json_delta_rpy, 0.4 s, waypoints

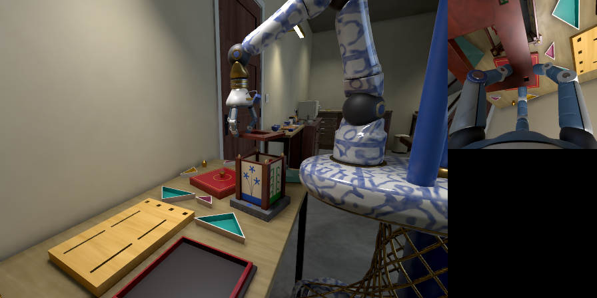R 427 133 259, 1 -1 -100, 85 53 0, 39, tips 0 -26 147, 24 14 146, -24 14 146. Base. Camera 126 775 364, 48 -84 -23, -87 -49 -3

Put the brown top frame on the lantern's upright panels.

{"arm": {"position": {"x": -28.2, "y": 48.5, "z": -31.9}, "rotation": {"roll": 0.6, "pitch": 0.6, "yaw": -0.4}, "grip": 0.17, "thumb": {"thumb_x": 0.0, "thumb_y": 16.5, "thumb_z": -6.4}, "index": {"index_x": -18.5, "index_y": -11.7, "index_z": -8.5}, "middle": {"middle_x": 19.5, "middle_y": -11.9, "middle_z": -9.2}}}
